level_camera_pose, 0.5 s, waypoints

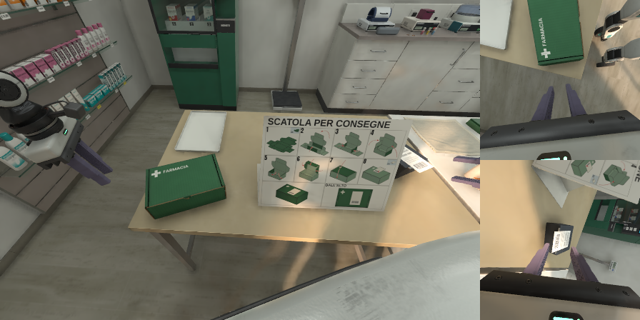R 672 420 338, -31 57 76, -21 -82 53, 55. L -381 396 299, 13 99 5, 32 0 -95, 31. Base. Head -17 48. Camera 1358, 0 74 67, 100 0 0
R668605334469557576479418553055 L405599325513599505532500405031 B500500500 E500500

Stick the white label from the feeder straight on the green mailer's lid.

R663616350470557576479418553055 E501499
